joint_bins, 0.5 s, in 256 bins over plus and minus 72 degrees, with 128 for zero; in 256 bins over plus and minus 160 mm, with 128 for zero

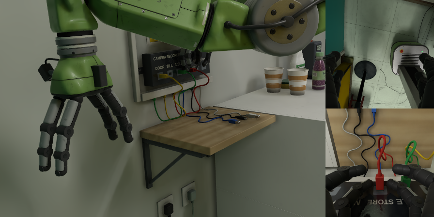R joints 14 18 56 35 126 140 32, 591 -324 191, 0 0 -100, 17 99 0, 37, tips 18 -27 131, 18 27 131, -18 20 146, -18 -20 146. L joints 35 -34 90 55 57 -144 112, 381 405 167, 0 0 -100, 0 -100 0, 126, tips 18 74 147, 18 -74 147, -18 -74 147, -18 74 147. Torso joints 822. Base. Camera -24 765 353, 56 -79 -24, -82 -56 -7

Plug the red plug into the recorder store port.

128 121 133 131 126 130 126 76 128 128 128 128 128 128 128 128 128 128 128 128 128 128 128 128 128 128 128 255 128 128 128 128 128 128 128 128 128 128 128 128 128 128 128 128
